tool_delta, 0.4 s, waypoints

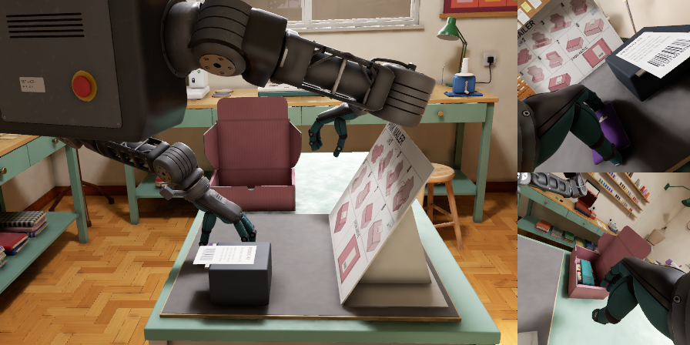R 166 368 1332, -15 98 10, -83 -18 53, 46, tips 15 17 125, 21 78 125, 4 77 125, -12 78 122. L -91 518 1056, 0 100 1, -99 0 14, 86, tips 16 7 125, 21 -94 125, 4 -95 125, -13 -95 122. Base. Camera 1362, -1 31 95, 100 3 0

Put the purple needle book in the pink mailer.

R500500500t500500500m500499499r500500500 L457498448500501498485t500485503i500510501m500505500r500503501 B500500500
